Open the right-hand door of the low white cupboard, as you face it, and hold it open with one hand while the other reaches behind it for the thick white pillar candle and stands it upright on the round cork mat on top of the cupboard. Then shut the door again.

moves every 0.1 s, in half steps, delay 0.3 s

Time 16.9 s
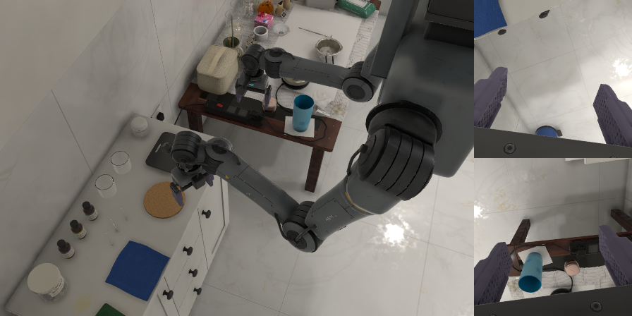C555 R508818531500600500405500530094e585747487 L462788420500600501579499561094e534745370

hold
B502497500
B508489500
B516477500
B524467500
B529459500
B533454500
B535451500
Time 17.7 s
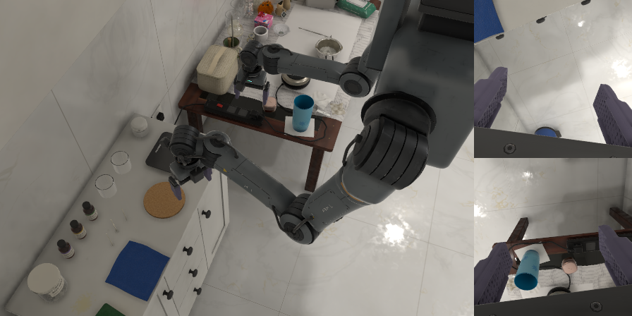C555 R506818539500600500405500530094e583747493 L460788427500600501579500561094e532745375

B535451499
B532454499
B528460500
B523468500
B516478500
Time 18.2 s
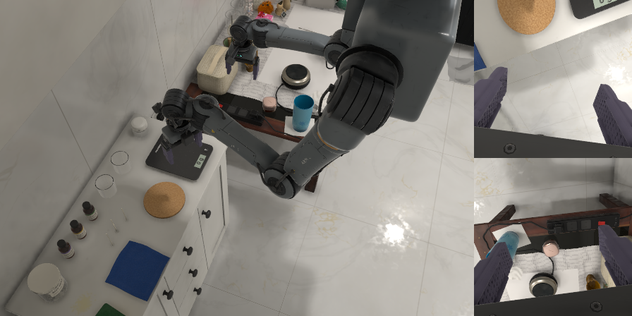C555 R498817571500600500405500531094e576747523 L451788459500600501579499561094e525745405

B508489500
hold
hold
hold
hold
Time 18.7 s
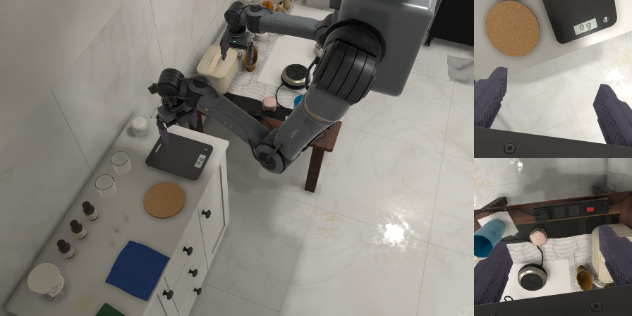C555 R494817586500600500405500531094e571747541 L448788474500600501579499561094e520745424

hold
hold
R498500492501482503476 L503502495501514503500
R495500481500462507500 L508502491503528506500
R496500467501440510500 L515506483504544509500
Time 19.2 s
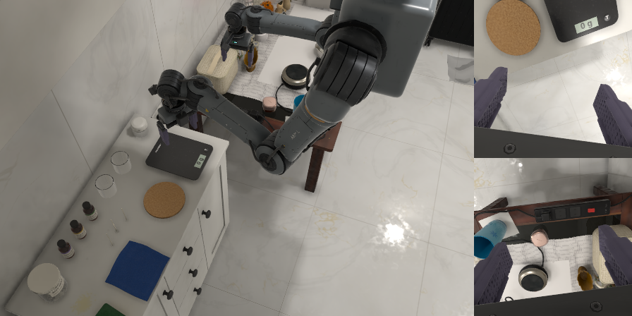C555 R494818585500600500405500531094e571747541 L448788474500600501579500561094e520745424

R494498459502424513500 L516506477503560511500
R491498453503418515500 L517506475501568514500
R490498450503416515500 L515506474499570518500
R491496448505416515500 L517506471494574518500
R489494447509418517500 L516506470492576518500
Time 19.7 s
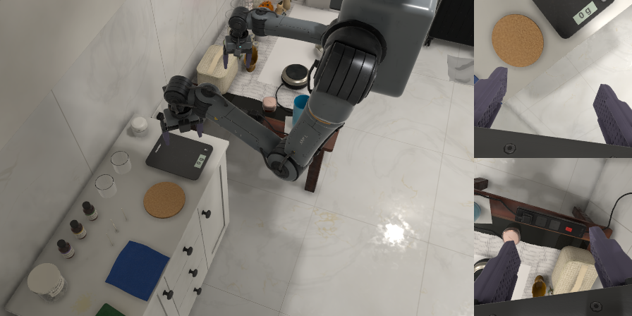C555 R492817578491600499402491480070e575748538 L451789470493600504597506525094e527748420

R489494445509418519500e525502505 L514504469488578521500
R491494444509420519500 L513504466485578521500
R491492444512424519500 L513506466483580520500
R491492441512426519500 L511506465480580518500
R489490440514430520500 L511504465477578519500
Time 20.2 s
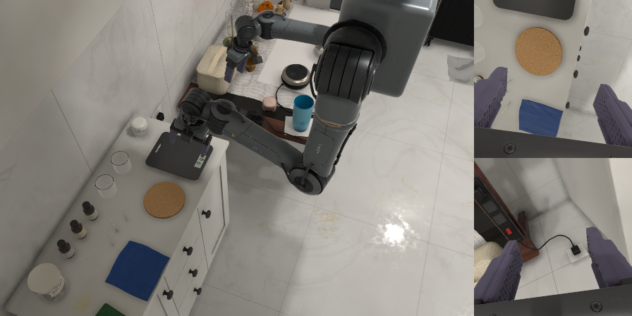C555 R490816561476597493455483412070e583749536 L456791461477597507582523448094e543750409

R488490442516432521500 L510502464475578518500
R492490439517434519500 L510504464473578519500
R491490441518438520500 L511504465473578519500
R489488440517440522500 L510502464471576518500e486474413
R490488438517444522500 L507504465468576518500
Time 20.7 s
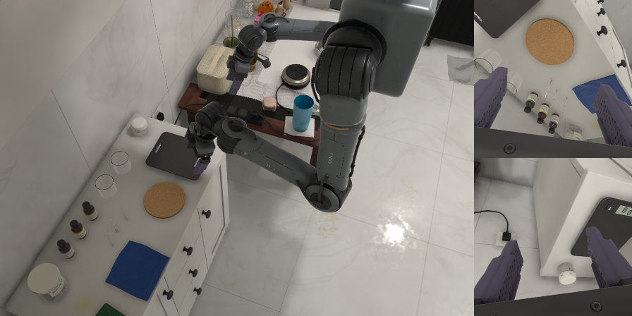C555 R487813545465593487523495403070e590749545 L459792451465594507518514403094e550748393

R487486439520446521500 L505504464468576518500
R490486438522448522500 L508502463467574517500
R491486441523450523500 L510502464467574517500
R490486438525452521500 L506502462465574519500
R490486438525454521500 L504502463464574518500
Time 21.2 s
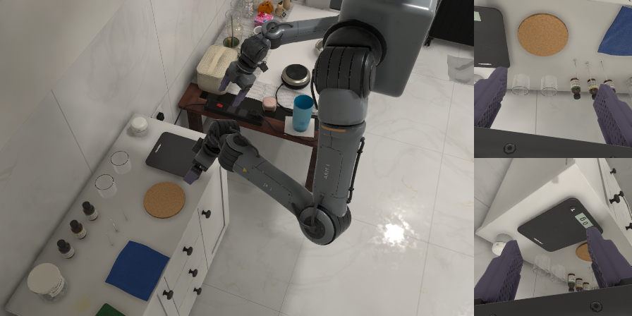C555 R485810529456588483565519427070e594747553 L461793442455589508454485413094e543739371

R489484440525456521500 L504502463463572520500
R491486441525458521500 L507502465463574520500
R490484438526460522500 L506500462462574522500
R491484437529462522500 L505500461461572523500
R492484439530464520500 L505502464461572523500
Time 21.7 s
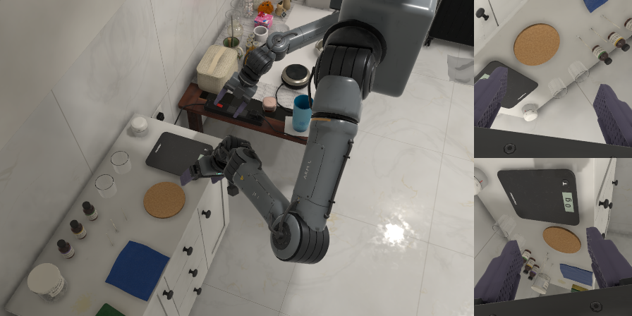C555 R482806513446582481582547469070e592744560 L463793432447584512417451473094e524715348

R490484438530464520500 L504502463461572523500
R489482436530466520500 L504500463460570525500
R491482437530468520500 L504500463460570528500
R491484437533470519500 L505502464460572528500
R490482438534472518500 L504502463459570529500
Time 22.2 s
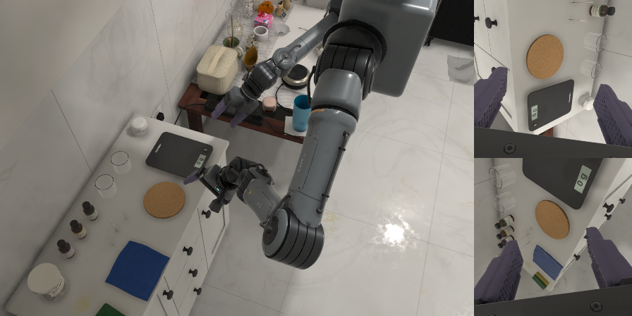C555 R480802495437575482574566513070e584743563 L464793421441578521437439549094e519699341

R489480436534474518500 L504500463461570530500
R491482437535476519500 L505500464462570533500
R489482436535476519500 L505500461464568534500
R489480436535478516500 L505500461463568536500
R490480438536482514500 L502500464465564535500
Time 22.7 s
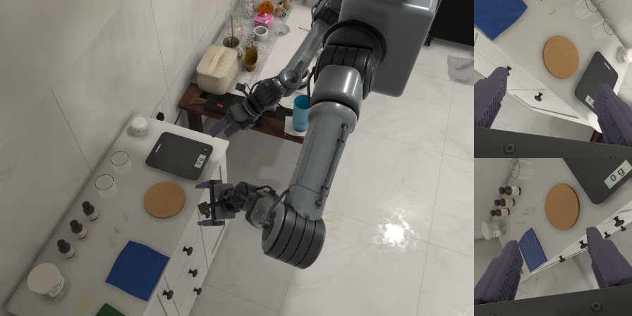C555 R478797478428568486553567552070e570742558 L466793411439571534502459591094e518689337

R492486451529486510500 L503500472473552530500
R494490466519490507500 L502500480481536521500
R499496486510494503500 L501500491491518511500
hold
hold
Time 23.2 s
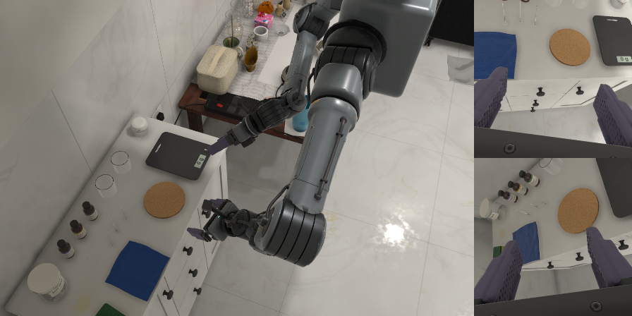C555 R475792462421561492533553578070e553739545 L467793402440565547560497580094e517682335

hold
hold
R500502500 L500504500
R500510500e501512498 L500510500e500510500
R500516500e499520497 L500516500e498516499
R500522500e499526497 L502522501e498522499
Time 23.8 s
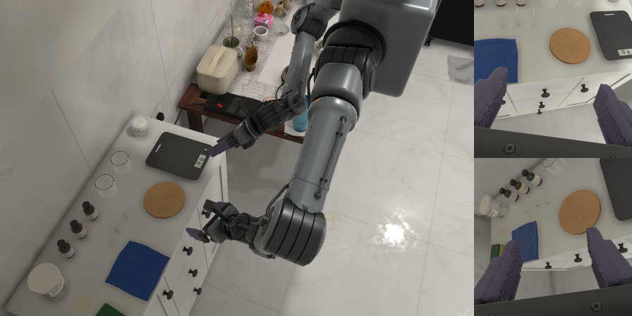C555 R475792461421561492531551580070e551738543 L467793401441564548563500577094e517681335

R500528500e499530497 L499528502e500528500
R500536500e498536499 L499536502e500536500
R500540500e498540499 L500542500e500540500
R500546500e501542498 L500546500e502546501
R500552500e503542495 L500550500e503550502
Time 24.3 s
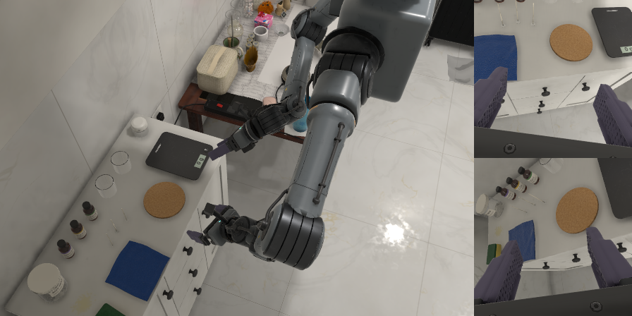C555 R475797461421561492531551580070e551744543 L467799401441564548563500577094e517686335

R500546500e502540497 L501546498e502544501
R500538500e499538497 L500538500e500538500
R500536500e498538499 L498536499e500536500
R500538500e498540499 L500540500e500538500
R499540502e500542500 L500540500e500540500
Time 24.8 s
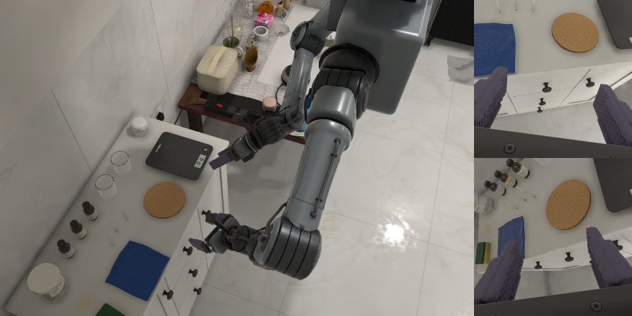C555 R475810461421561492531551580070e551755542 L467812401441564548563500577094e517699336

R499540502e501542498 L500540500e500540500
R500538500e498540499 L500538500e500538500
R503540499e498540499 L500540500e500540500
R500540500e498540499 L500540500e500540500
R500538500e498540499 L500538500e500538500
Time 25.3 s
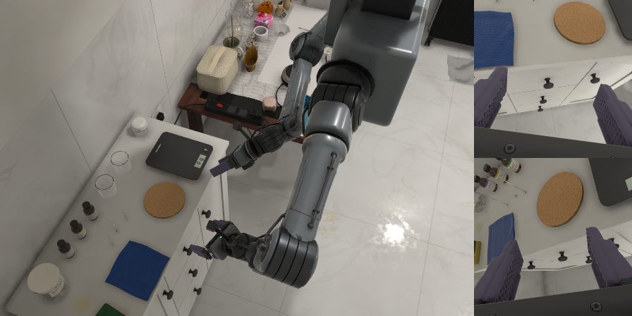C555 R475821461421561492531551580070e552766542 L467822401441564548563500577094e517710335

R499540502e499540497 L500540500e500540500
R500542500e499540497 L500542500e500540500
R500540500e499540497 L502540501e500538500
R500538500e499540497 L500538500e500538500
R500538500e498540499 L498538499e500538500
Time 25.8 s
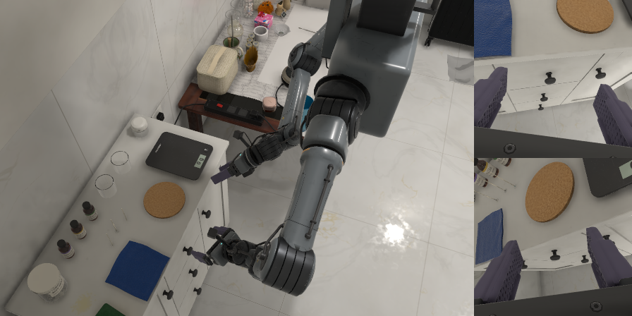C555 R475832461421561492531551580070e551777542 L467833401441564548563500577094e517721335

R500538500e498540499 L500538500e500538500
R500538500e498540499 L500538500e500538500
R502540501e501540498 L500542500e500540500
R500540500e501540498 L500542500e500540500
R500540500e499540497 L500538500e500538500
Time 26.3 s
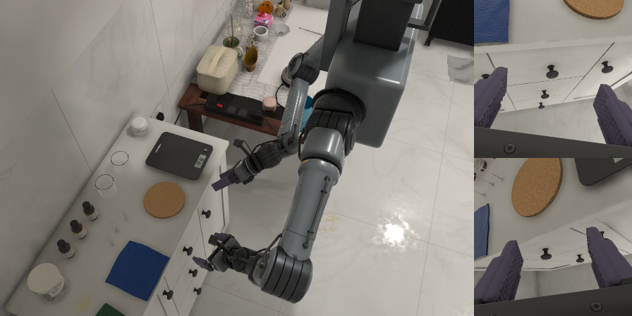C555 R475843461421561492531551580070e551788542 L467844401441564548563500577094e517732335

R500538500e498540499 L500536500e500536500
R500540500e498540499 L500540500e500540500
R500538500e498540499 L500540500e500538500
R500538500e499540497 L500540500e500538500
R500540500e499540497 L500540500e500540500
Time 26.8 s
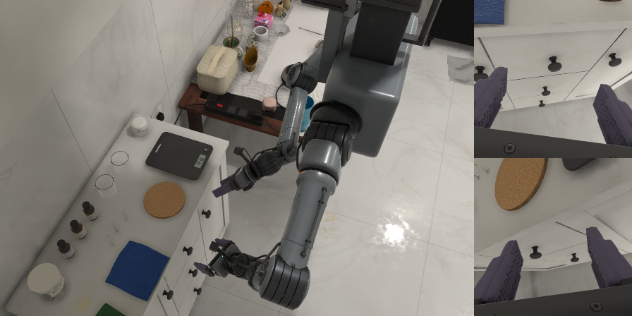C555 R475854461421561492531551580070e551799542 L467855401441564548563500577094e517743335

R500542500e499540497 L500540500e500540500
R500540500e498540499 L500540500e500538500
R500538500e498540499 L500538500e500538500
R500538500e498540499 L500538500e500538500
R499540502e501540498 L500540500e500540500
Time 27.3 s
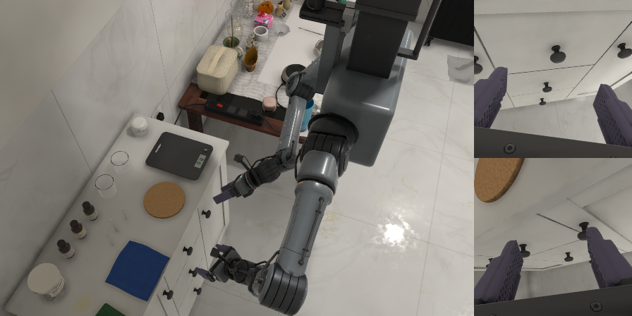C555 R475865461421561492531551580070e551810542 L467866401441564548563500577094e517754336

R499540502e501540498 L500540500e500538500
R502538501e498538499 L500538500e500538500
R500538500e498538499 L500538500e500536500
R500536500e498538499 L500536500e500536500
R500532500e498538499 L500534500e498532499
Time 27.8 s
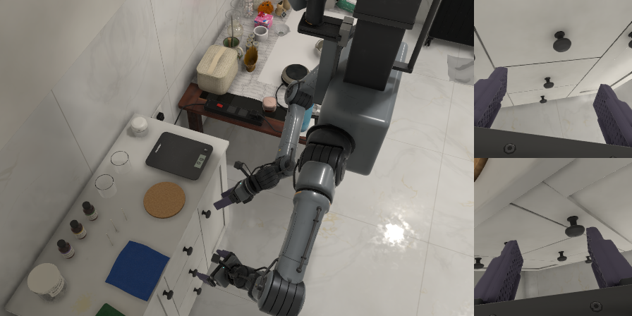C555 R475877461421561492531551580070e551823542 L467878401441564548563500577094e517767335

R500528500e496536500 L500528500e498528499
R500522500e496528500 L500520500e498520499
R500514500e498518499 L501514498
Re499508497
R500504500 L500504500
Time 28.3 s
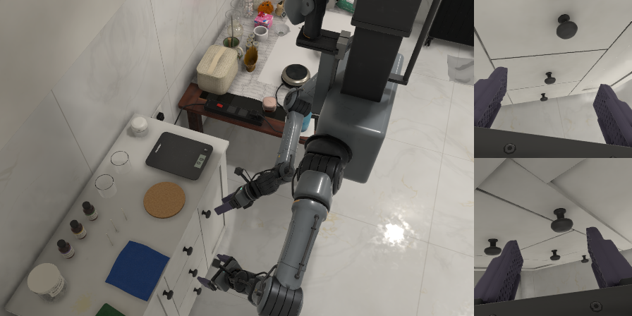C555 R475885461421561492531551580070e551831542 L467887401441564548563500577094e517774335

hold
hold
hold
R488514500502502501500
R474526501502502501486
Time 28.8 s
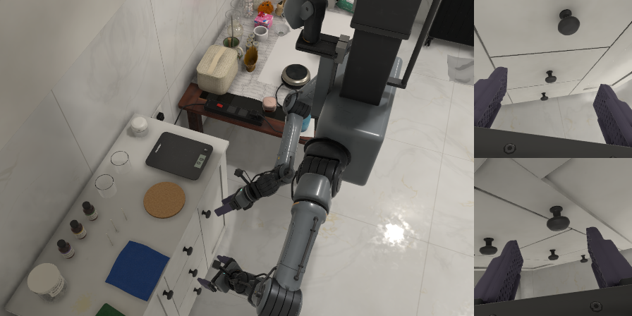C555 R475887461421561492531551580070e551834543 L467889401441564548563500577094e517776335

R463536499
R459542499
R461538500
R464530498
R470524499
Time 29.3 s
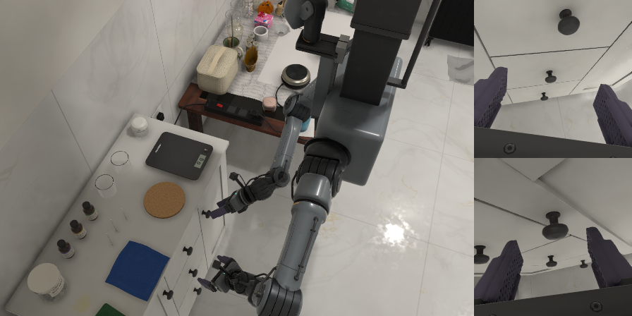C555 R469893461420560493532551580069e551834539 L467889401441564548563500577094e517776335

R476518497
R487510499
hold
hold
R502502501501502498460
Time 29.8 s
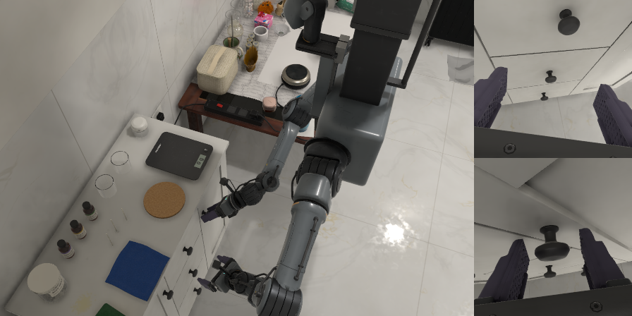C555 R461900460421560493531551580056e550834533 L467889401441564548563500577094e517776335

R500500500501502498460
R500500500500500500460
hold
hold
R500500500500500500460
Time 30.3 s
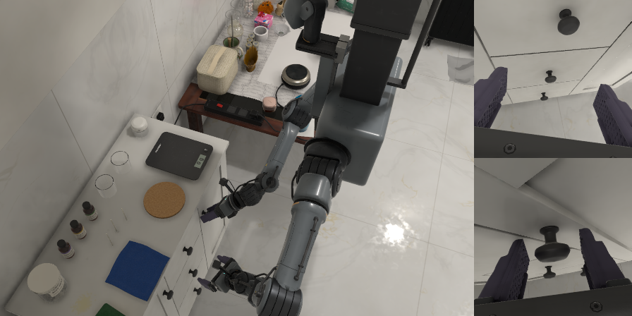C555 R461900460421561494533550580056e550834532 L467889401441564548563500577094e517776335

hold
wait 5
R508500498500496500500
R519500495500490500500
R532500493500486500500
R546500490500480500500
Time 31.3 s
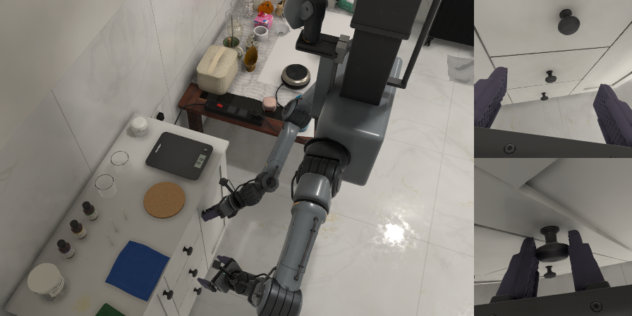C555 R461900460421561493532550580034e550834533 L467889401441564548563500577094e517776335

R567500489500470500500
R583500489500464500500
R586500495500462500500
R583500500500464500500
R581500508500464500500
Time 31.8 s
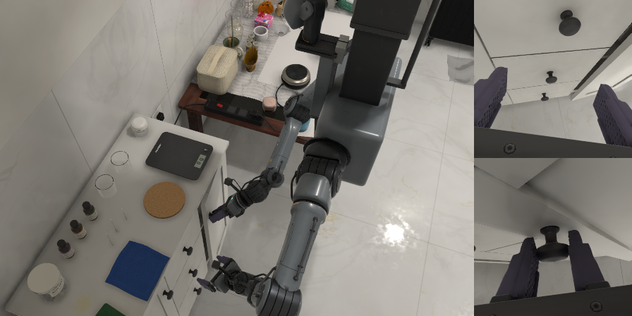C555 R470900458423561481519551584034e553835541 L467888401441564548563500577094e517776335

R582500514500462500500 L500500504
R581500520500462500500 L506502522502502501500
R580500526500462500500 L510502546502502504500
R577500531500464500500 L518502571504504505500
R575500538502464501500 L525502591508506507500
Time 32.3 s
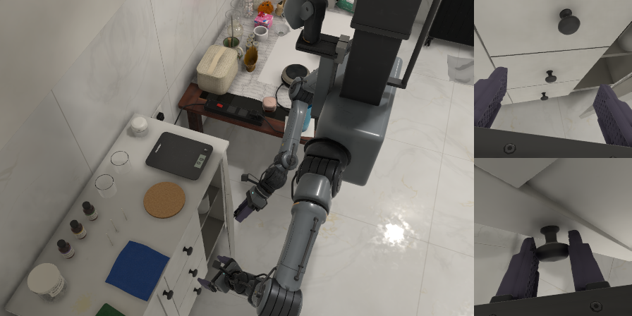C555 R494900458435561454487551585034e558831561 L467889401441565548563500577094e517776335

R572500543502462501500 L525504603509506508500
R569500548502462501500 L528504607507506509500
R566500553502464501500 L528502607507506509500
R561500557502464501500 L528502607509508508500
R557500561502464501500e497448545 L529504605509508508500
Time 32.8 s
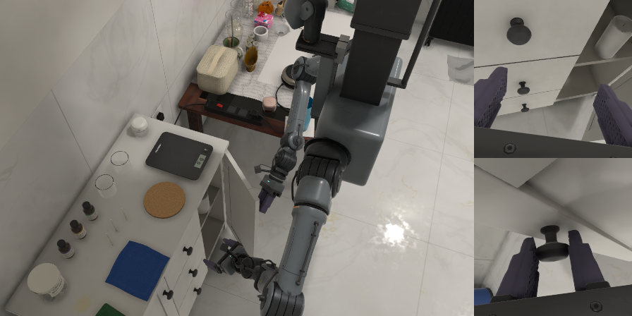C555 R515900467456560434457551575034e561822579 L472890421440559554567499574094e520789338

R552500565502464501500 L529504605508506507500
R547500570503464499500 L527504600507506509500
R542500574502464501500e505458531 L525504591507506509500
R535500574502464501500e510464527 L519502569506504506500
R528500570502468501500e504468521 L513500545503504502500
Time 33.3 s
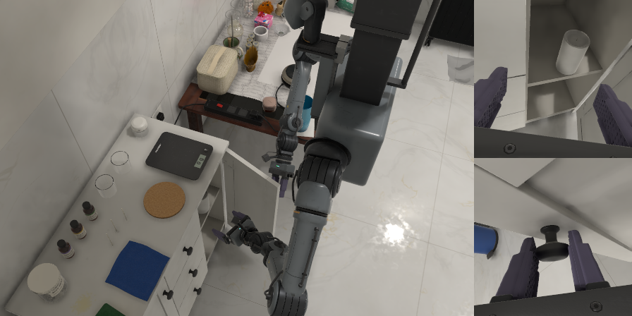C555 R532900483482560422433551554034e562808592 L480890451439550562571500570094e525810348

R517500554502476501500e504478514 L507500520502502501500
R509500536502484501500e508490510
R501500517e507498504
R499500506502498501500e503500502
R497500501
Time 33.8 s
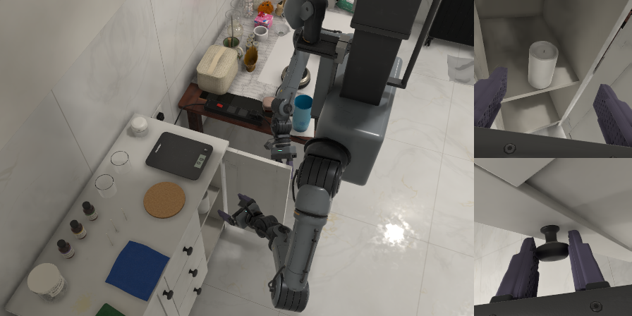C555 R542900502508560420419551530034e562799598 L484891468439544566574500568094e529822357

hold
L497500501
hold
hold
L498500499
hold
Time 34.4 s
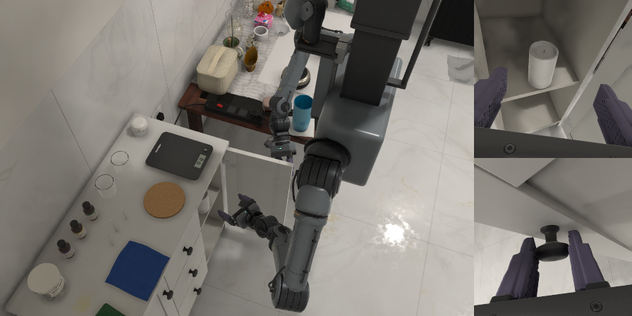C555 R542900504511560421418551527034e563799599 L484891467439544566574500568094e529822357

hold
L497500501
hold
L494508506498498499500
L488520512496496495500
R499500502502500501500 L477538523493494491500
L466556534490492489500
L460568539487488487500
